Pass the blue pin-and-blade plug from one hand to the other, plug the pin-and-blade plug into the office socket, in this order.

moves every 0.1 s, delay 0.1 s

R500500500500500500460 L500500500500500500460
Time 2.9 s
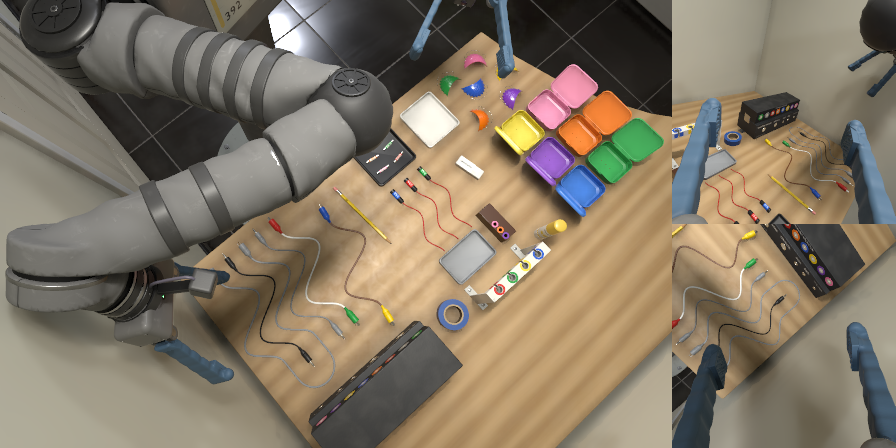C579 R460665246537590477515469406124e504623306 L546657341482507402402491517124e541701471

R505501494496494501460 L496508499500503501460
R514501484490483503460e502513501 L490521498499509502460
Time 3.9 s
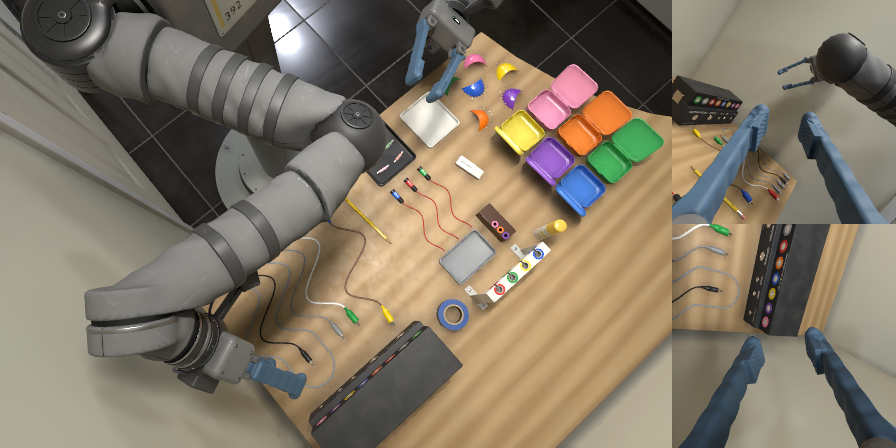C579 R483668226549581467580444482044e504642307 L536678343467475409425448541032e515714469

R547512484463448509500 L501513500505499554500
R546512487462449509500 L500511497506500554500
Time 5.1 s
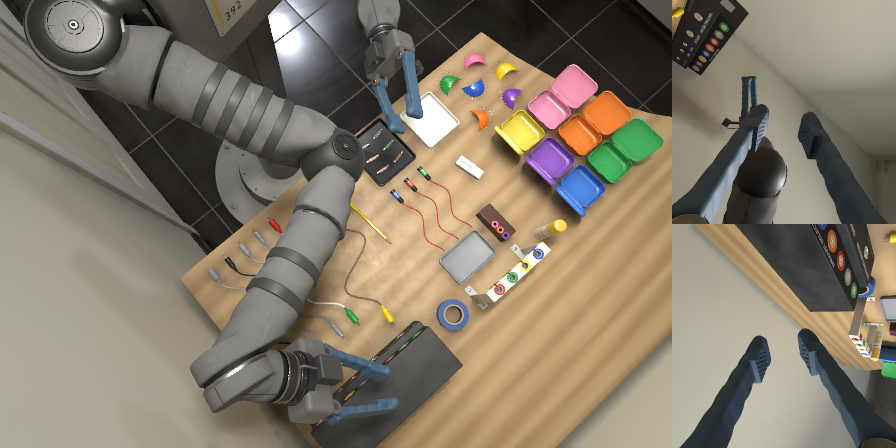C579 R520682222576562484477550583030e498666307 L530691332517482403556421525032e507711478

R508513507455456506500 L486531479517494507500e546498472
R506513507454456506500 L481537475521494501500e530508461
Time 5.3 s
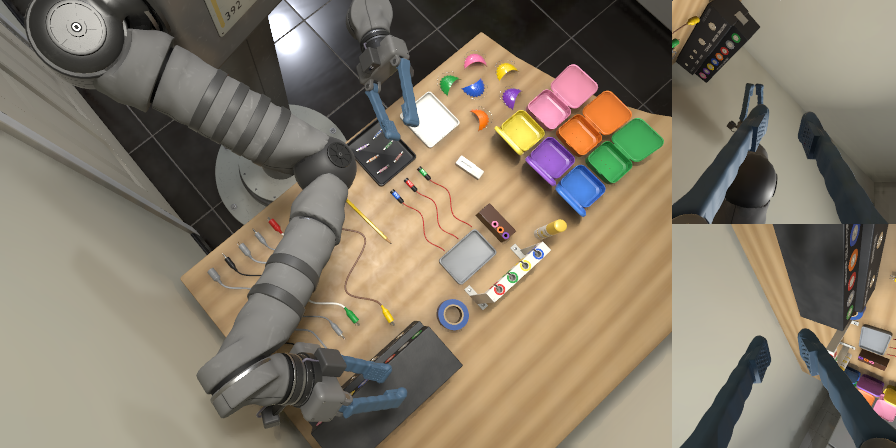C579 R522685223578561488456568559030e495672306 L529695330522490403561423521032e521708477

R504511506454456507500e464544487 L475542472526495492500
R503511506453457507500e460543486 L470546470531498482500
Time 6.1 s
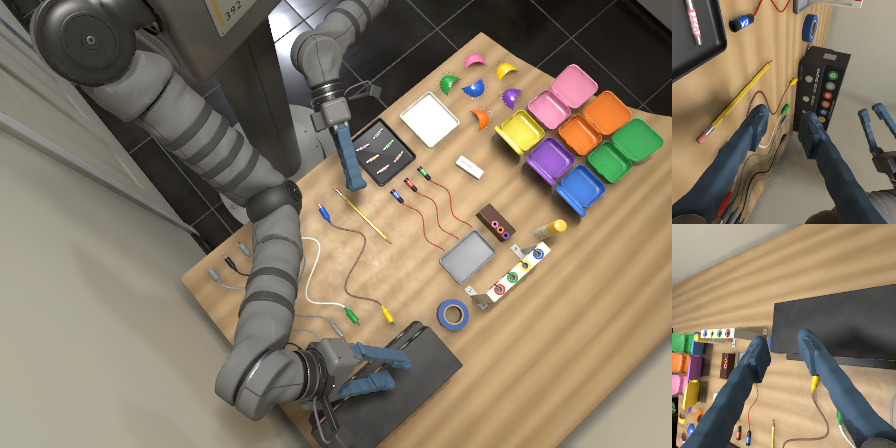C579 R524690229575566496456546423030e472696298 L508723312530540413507409460032e529717441

R501503528454457504500 L473520488530520458500
R499504538455456503500 L475517491528521459500
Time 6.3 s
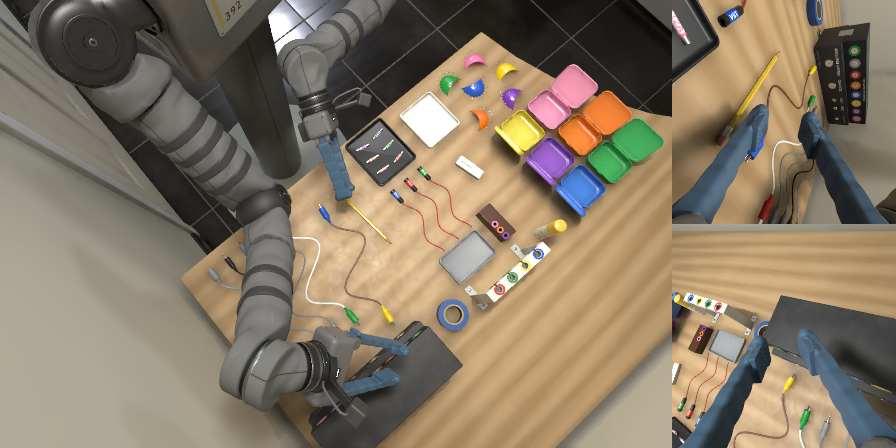C579 R524691232574568497477521405030e467700297 L503727309532548418479419445032e529717431

R499504550455455503500 L478513493526521461500
R500504562455455504500 L481510494524520464500
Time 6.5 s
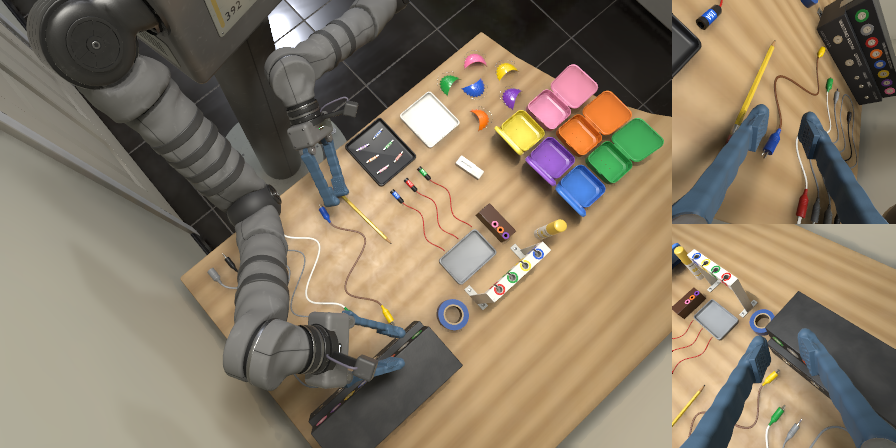C579 R524692239573568497502494400030e462704298 L499729308534553422454437437032e528717422

R504506570462458505500 L485507495522518468500
R507511574473463509500 L487505496519516471500
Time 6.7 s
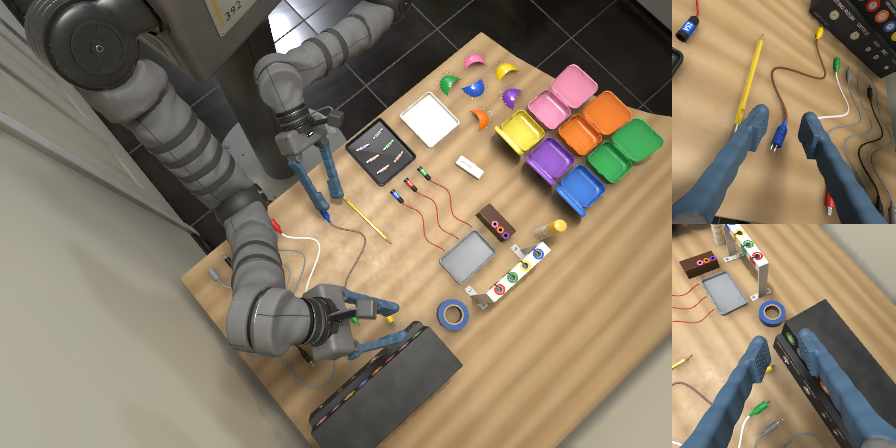C579 R524692249572570497528468409030e455709300 L495731307537556426435458436032e527717415

R507515570489472510500 L489504497517515475500
R504517561504482508500 L491502497515513477500e497494477
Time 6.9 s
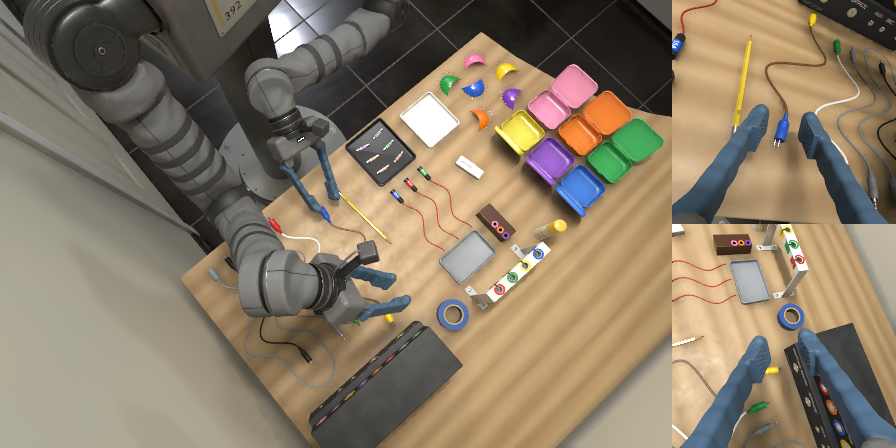C579 R525694262568573501547456423030e449712301 L493732306540558429424477439032e526716410

R500514545511490505500 L494502499512510483500
R499508525 L497500499506506490500
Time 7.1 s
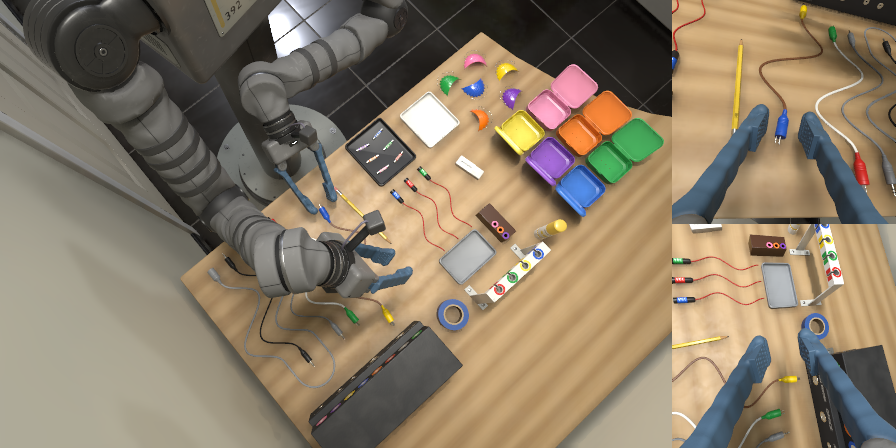C579 R526697272564577509557461428030e445713300 L492732306542559431417493444032e525715406

hold
hold
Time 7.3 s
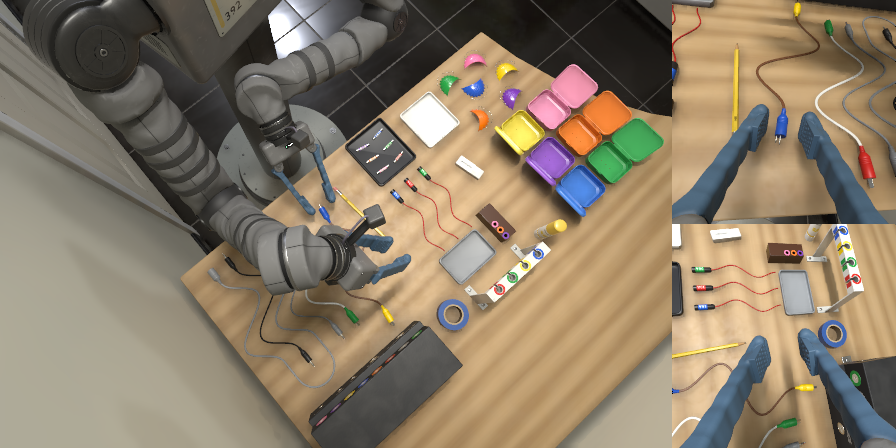C579 R525698276563577514559465427030e444713301 L491733306543559431415500447032e525715404

hold
R500499500501500500500 L501508496500500500490
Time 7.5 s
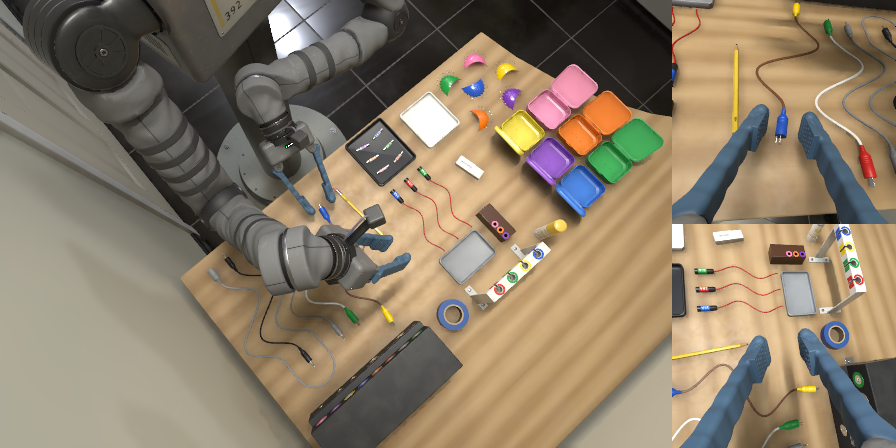C579 R525699276563577515559466427030e444713301 L491733306543559431415500447032e525714403

L503516494
L503520492
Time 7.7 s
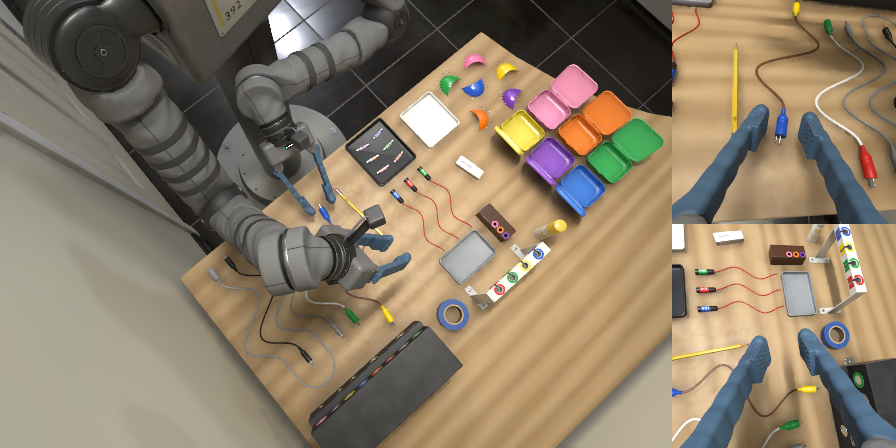C579 R525698276563577515559466427030e444713301 L492734305543559431415500447032e525714403

L503517494
hold
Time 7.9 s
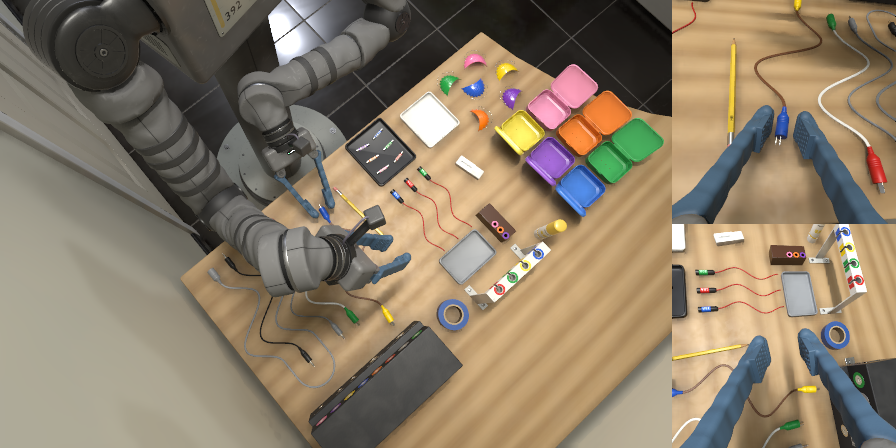C579 R525698276563576515559466427030e444713301 L492737304543558431415500447022e526714403

L501505499
hold
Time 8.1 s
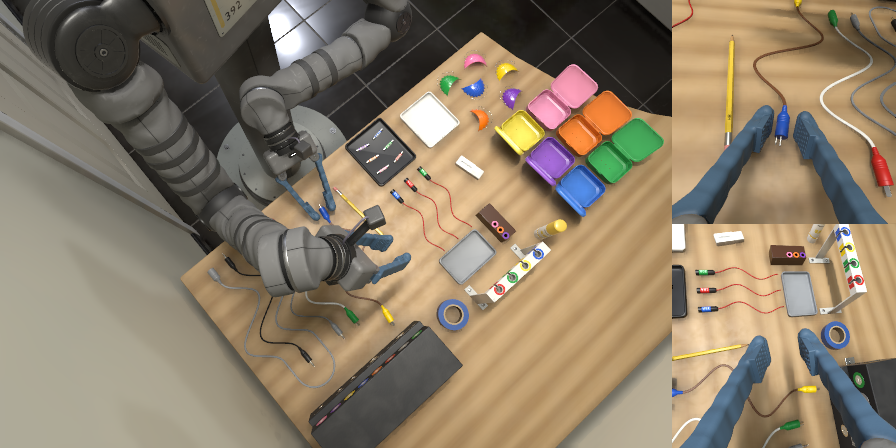C579 R525698276563576515559466427030e444713301 L493739303543558431415500447022e527713402

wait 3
L500501500501500500490
L500501500501500500490
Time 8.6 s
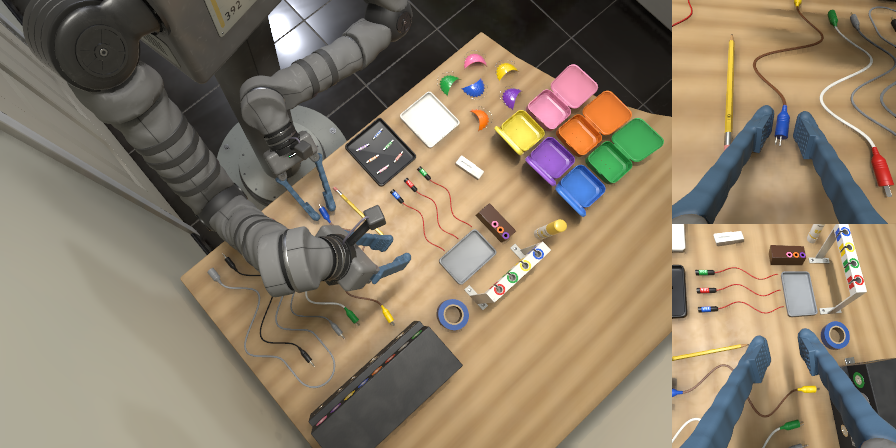C579 R525698276563576515559466427030e444713301 L493739303543558431415500447022e527713402

L500501500500500500490
L500500500500500500486
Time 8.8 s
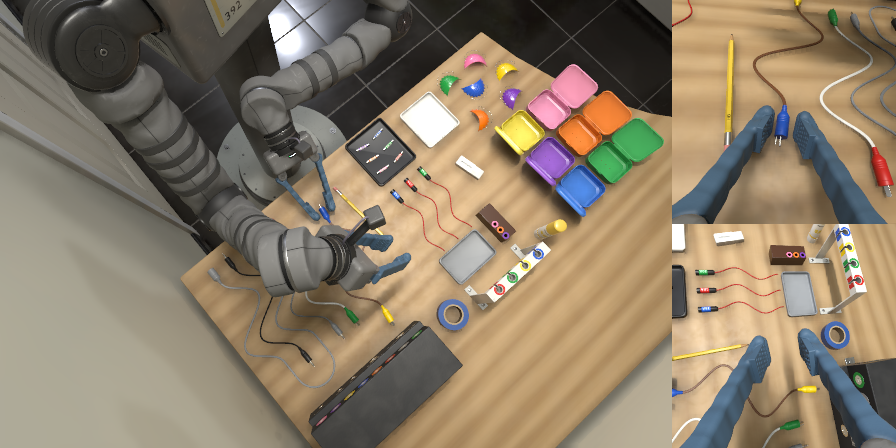C579 R525698276563576515559466427030e444713301 L492739303543559431415500447014e527713402

hold
hold
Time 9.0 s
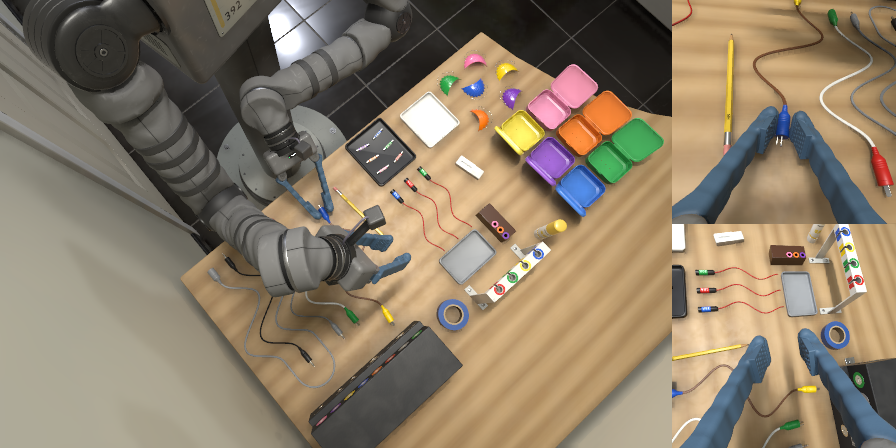C579 R525698276563576515559466427030e445713301 L492739303543558431415500447013e527713402

hold
hold
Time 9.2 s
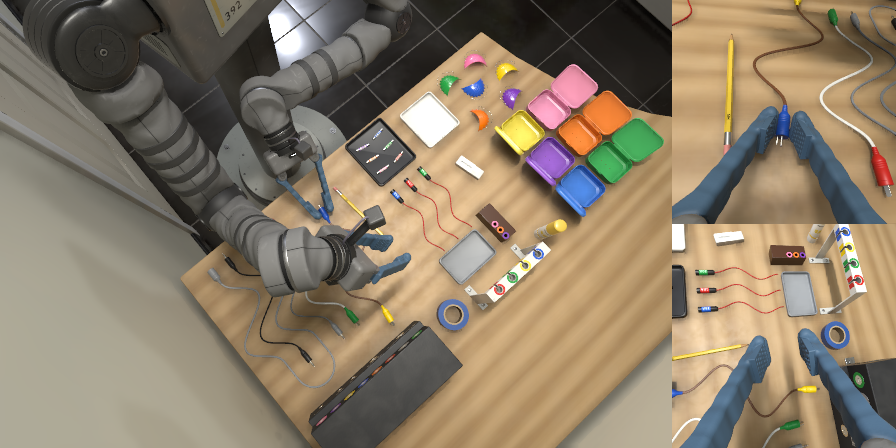C579 R525698276563576515559466427030e445713301 L492739303543559431415500447013e527713402

L500500500
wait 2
L502492499501505500500
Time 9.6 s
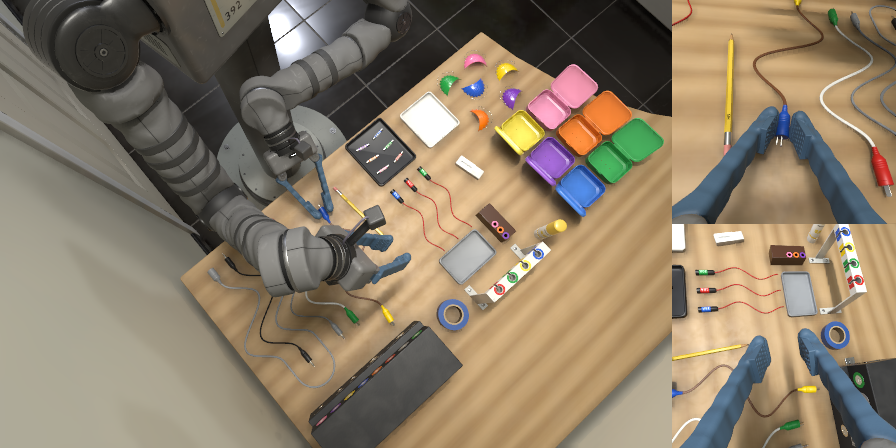C579 R525698276563576515559466427030e445713301 L492739303543559431415500447012e527713402

L504485498501509500500
L508480496502515500500
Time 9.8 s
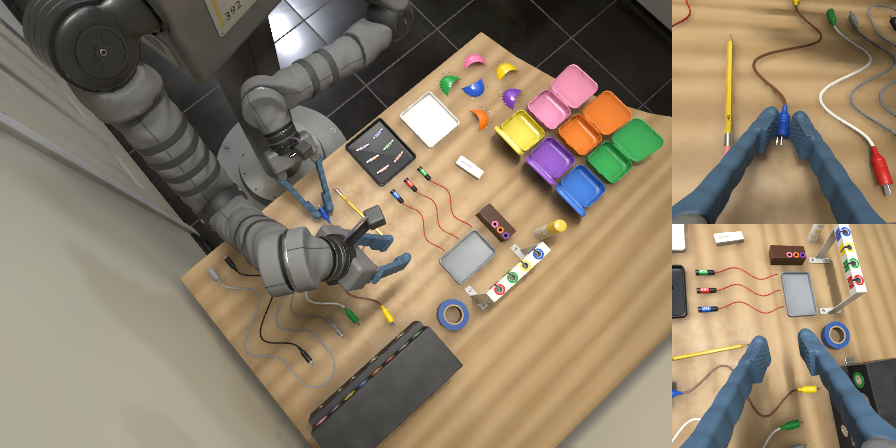C579 R525698276563576515559466427030e445713301 L493738303541559430414500450012e527713402

L510481496502519500500
L513482494502522500500
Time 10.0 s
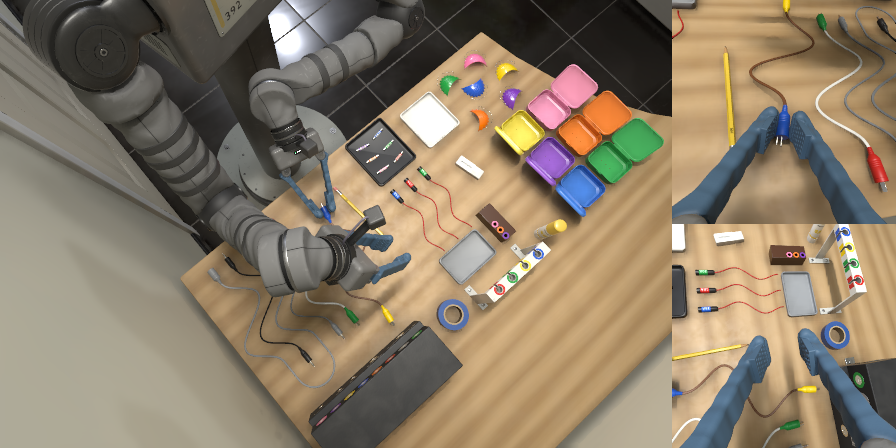C579 R525698276563576515559466427030e445713301 L494734302535560428410501457012e533711402

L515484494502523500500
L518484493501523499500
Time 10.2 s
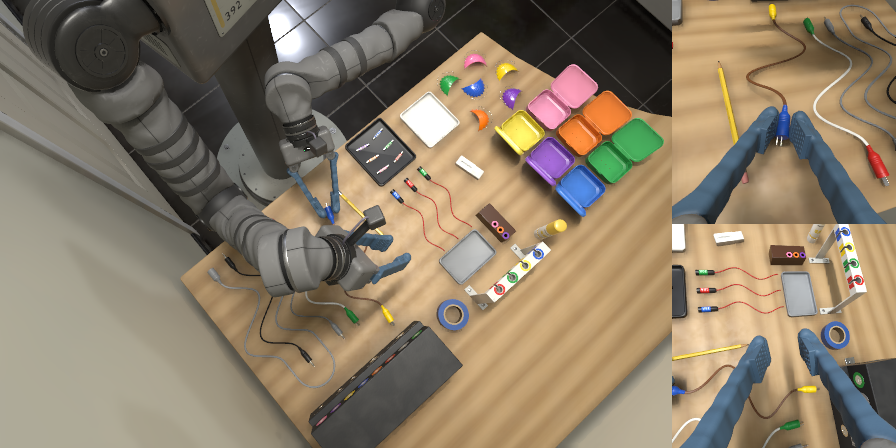C579 R525698276563576515559466427030e445713301 L496731301525560424405502469012e542705402

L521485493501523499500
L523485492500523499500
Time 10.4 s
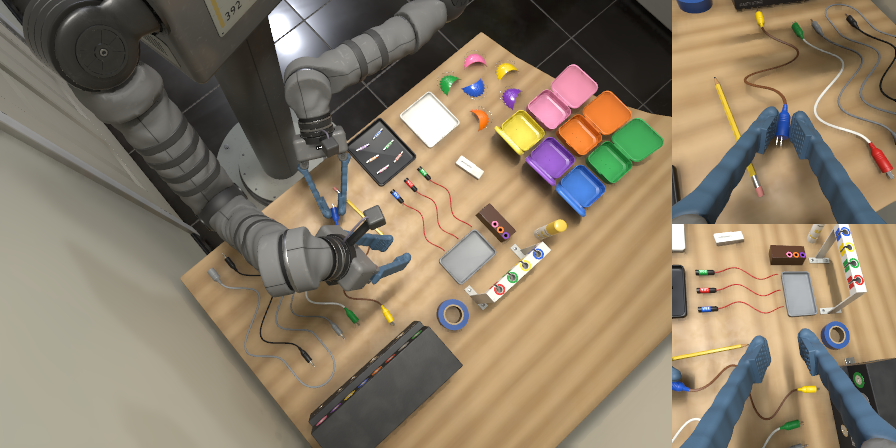C579 R525698276563576515559466427030e444713301 L499729300516561422402503482012e552697402

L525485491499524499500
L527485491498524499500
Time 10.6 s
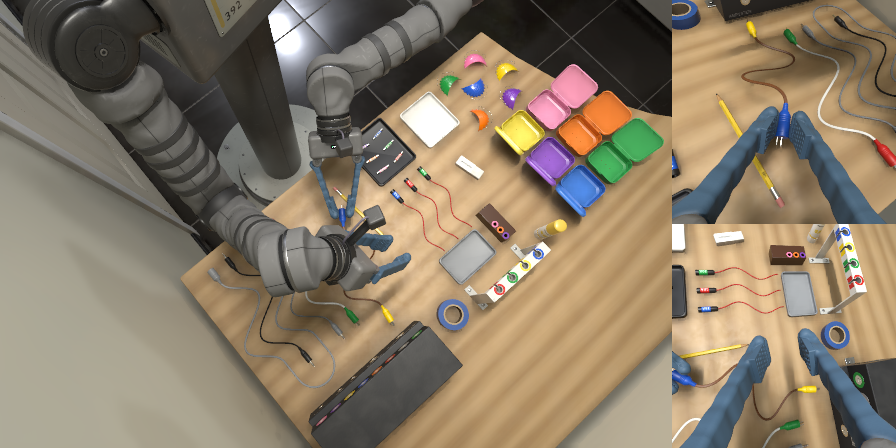C579 R525698276563576515559466427030e444713301 L503726299506561421400504496012e561688404

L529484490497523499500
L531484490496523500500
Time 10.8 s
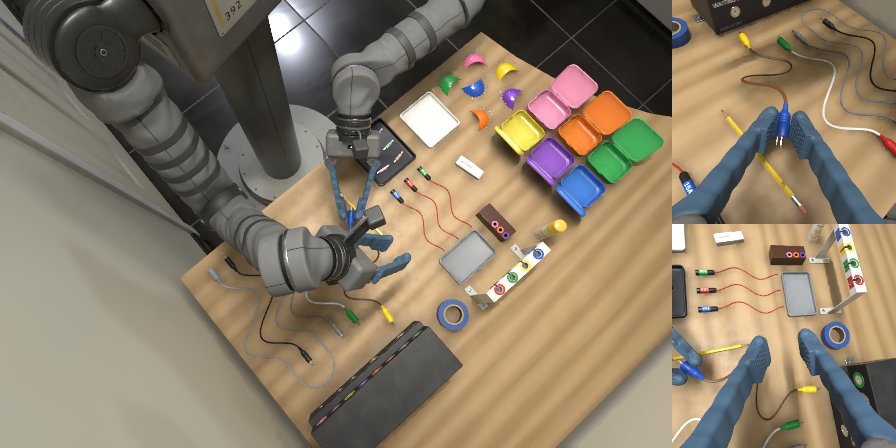C579 R525698276563576515559466427030e444713301 L508724297495559420401505509012e569678407

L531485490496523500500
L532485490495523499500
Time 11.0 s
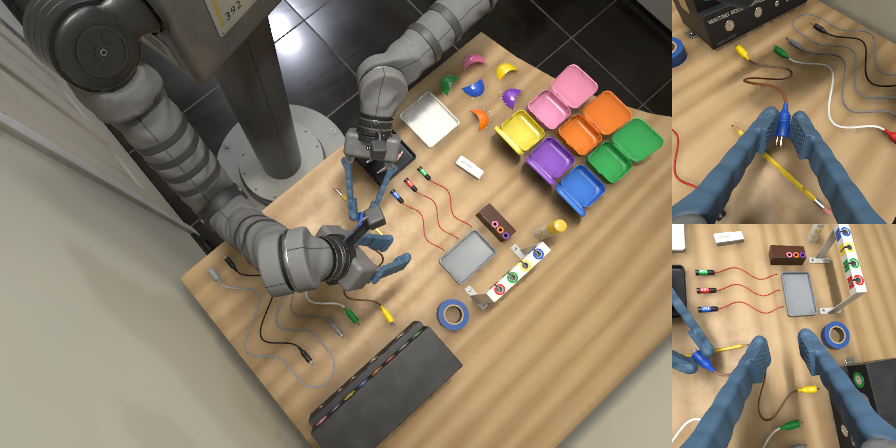C579 R525698276563576515559466427030e445713301 L514721295482557420403506525012e577664411

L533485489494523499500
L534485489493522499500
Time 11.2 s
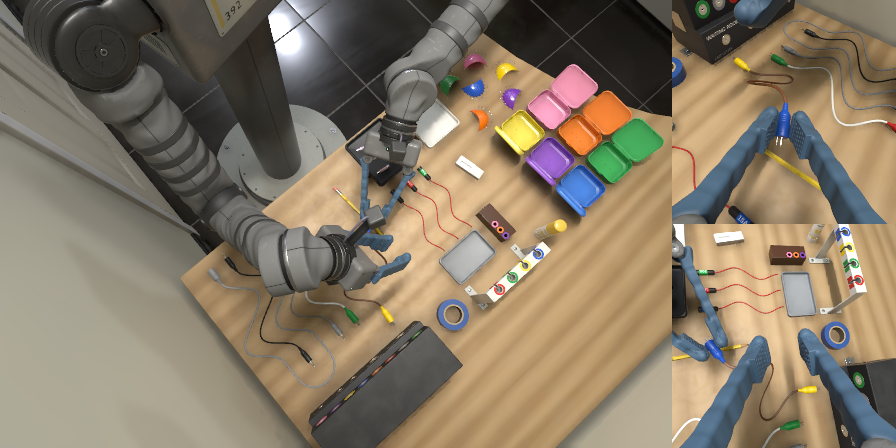C579 R525698276563576515559466427030e445713301 L518719294474555421407507535012e579659411

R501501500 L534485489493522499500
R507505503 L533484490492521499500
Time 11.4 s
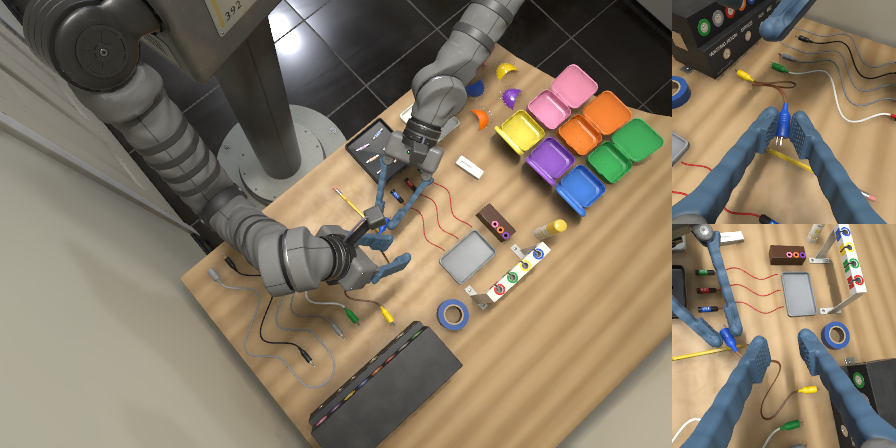C579 R526698276563577515559466427030e445713301 L525716292462551423413510549012e581643409

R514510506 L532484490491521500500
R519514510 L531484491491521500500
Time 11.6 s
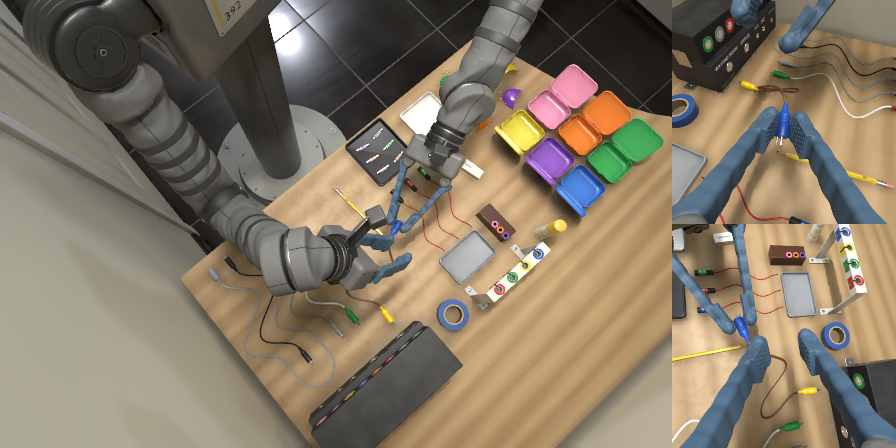C579 R527699277563576515559466427030e445713301 L529714290455549425418512556012e581638407

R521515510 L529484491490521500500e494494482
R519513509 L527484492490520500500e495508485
